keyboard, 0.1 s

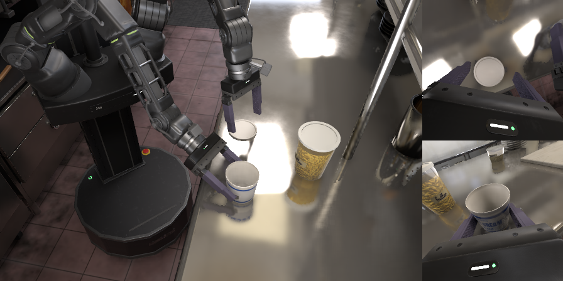R 69 694 519, 74 42 -53, -58 0 -81, 76. L 96 667 742, 14 98 -15, -71 -1 -70, 104. Camera 728, 0 72 70, 100 1 0

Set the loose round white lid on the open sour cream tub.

R> x2 L> a1 f11 w2
